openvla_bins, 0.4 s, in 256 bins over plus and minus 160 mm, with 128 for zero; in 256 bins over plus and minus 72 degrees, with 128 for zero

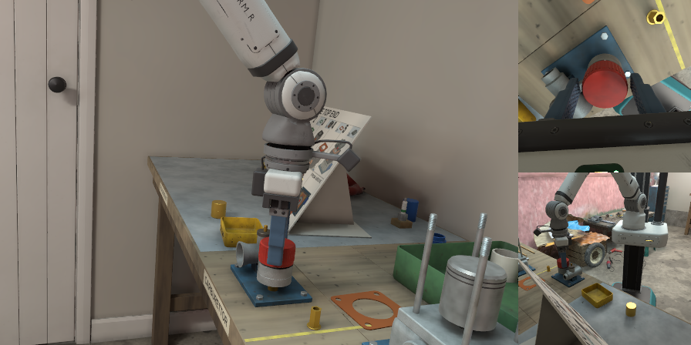R 28 110 639, -9 98 20, -15 19 -97, 62. Camera 307, 10 -98 -20

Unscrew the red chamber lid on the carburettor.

128 128 128 124 157 134 144
